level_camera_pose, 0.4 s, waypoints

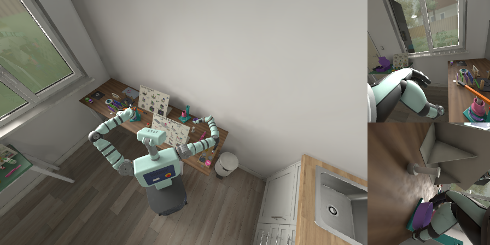R 168 1287 939, -28 67 68, -93 0 -38, 60, tips 13 3 105, 18 73 105, 3 78 105. L -543 988 793, -14 82 56, 99 11 8, 56, tips 13 -5 104, 17 -74 105, 4 -74 105. Base. Camera 1370, 1 82 58, 100 -2 0
R542822485472567568407500462060t500500500i500500500m500500500 L364747448486582556599511508056t500500500i500500500m500500500 B500500500

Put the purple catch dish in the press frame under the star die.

R543817486472567569407500462045t500509501i500492500m500497500 L364747448486582556599511508057
